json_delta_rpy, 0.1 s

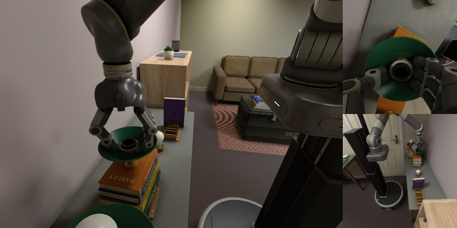R 554 202 242, 0 1 -100, -92 -40 0, 58, tips 0 -41 175, 30 38 177, 0 40 178, -30 37 177. Base. Camera 385 532 510, 13 -88 -46, -99 -16 2

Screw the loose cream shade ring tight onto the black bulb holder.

{"arm": {"position": {"x": 0.0, "y": 0.2, "z": -0.3}, "rotation": {"roll": 0.1, "pitch": 0.0, "yaw": 4.7}, "grip": 0.41, "thumb": {"thumb_x": 0.0, "thumb_y": 4.9, "thumb_z": -0.2}, "index": {"index_x": 0.0, "index_y": -5.5, "index_z": -0.4}, "middle": {"middle_x": 0.0, "middle_y": -3.8, "middle_z": 0.5}, "ring": {"ring_x": 0.0, "ring_y": -4.6, "ring_z": -0.2}}}
